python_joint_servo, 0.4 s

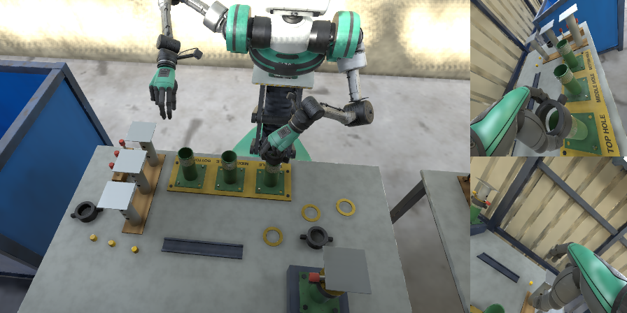R joints 48 121 -34 128 81 -20 37, 495 -371 390, 47 5 -88, 88 9 48, 79, tips 15 0 124, 24 93 125, 6 94 126, -10 40 66, -21 39 59. L joints 54 20 -39 108 53 -89 -3, 490 -10 221, 0 0 -100, -52 86 0, 68, tips 15 -6 125, 24 -89 125, 6 -89 125, -10 -43 56, -22 -42 51. Torso joints 209. Base. Camera 1138 -53 1074, -58 -9 -81, -14 99 -1
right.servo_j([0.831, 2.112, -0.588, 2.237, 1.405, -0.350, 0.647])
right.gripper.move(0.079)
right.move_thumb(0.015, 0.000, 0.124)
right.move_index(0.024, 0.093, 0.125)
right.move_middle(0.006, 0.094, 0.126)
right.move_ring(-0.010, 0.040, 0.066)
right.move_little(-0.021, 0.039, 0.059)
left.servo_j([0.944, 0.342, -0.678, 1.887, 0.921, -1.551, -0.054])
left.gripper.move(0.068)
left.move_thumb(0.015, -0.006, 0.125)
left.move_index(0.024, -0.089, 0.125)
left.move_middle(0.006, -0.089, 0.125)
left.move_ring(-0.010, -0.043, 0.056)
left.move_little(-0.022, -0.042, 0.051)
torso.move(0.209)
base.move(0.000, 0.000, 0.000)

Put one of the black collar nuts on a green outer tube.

right.servo_j([0.833, 2.113, -0.590, 2.238, 1.405, -0.349, 0.648])
right.gripper.move(0.078)
right.move_index(0.023, 0.093, 0.125)
right.move_little(-0.021, 0.040, 0.059)
left.servo_j([0.930, 0.348, -0.688, 1.883, 0.909, -1.538, -0.062])
left.gripper.move(0.053)
left.move_thumb(0.018, -0.048, 0.115)
left.move_index(0.022, -0.067, 0.123)
left.move_middle(0.006, -0.068, 0.121)
left.move_ring(-0.011, -0.043, 0.056)
left.move_little(-0.021, -0.042, 0.051)
